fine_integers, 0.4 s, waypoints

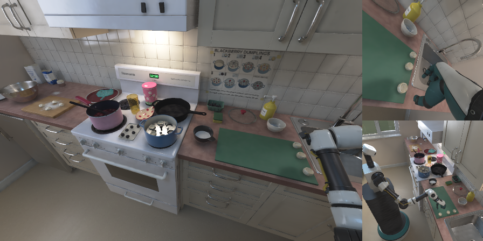R 493 -608 1046, -13 -22 -97, 86 -50 -1, 35, tips 15 13 124, 15 81 125, 6 44 74, -10 40 66, -22 39 60. Base. Head 2 38. Camera 78 -3 1564, 79 3 -62, 3 -100 0
49276,-60778,104584,25980,14943,-3451,3503,1518,1267,12391,1510,8145,12482,569,4395,7422,-1007,4002,6586,-2164,3877,5967,0,0,0,345,6641

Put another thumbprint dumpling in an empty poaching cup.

49136,-61318,94000,25959,14922,-3434,3532,1528,1237,12394,1512,8162,12483,567,4396,7433,-1014,4005,6541,-2140,3876,5979,-12,-3,-4,350,6636
